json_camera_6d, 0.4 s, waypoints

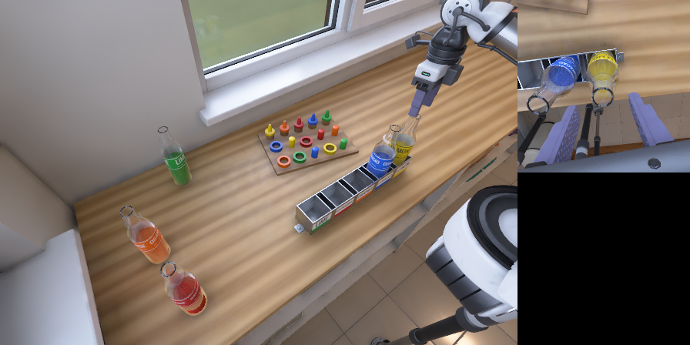R 412 -168 668, 7 68 73, 77 -50 39, 56. Base. Camera 661, -4 -65 -76
{"arm": {"position": [0.412, -0.168, 0.668], "rotation": [-0.632, -0.533, 0.563, 0.772, -0.502, 0.391], "gripper": 0.056}, "base": [0.000, 0.000, 0.000]}

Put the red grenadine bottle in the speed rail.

{"arm": {"position": [0.412, -0.180, 0.654], "rotation": [-0.631, -0.532, 0.565, 0.772, -0.502, 0.391], "gripper": 0.056}, "base": [0.000, 0.000, 0.000]}
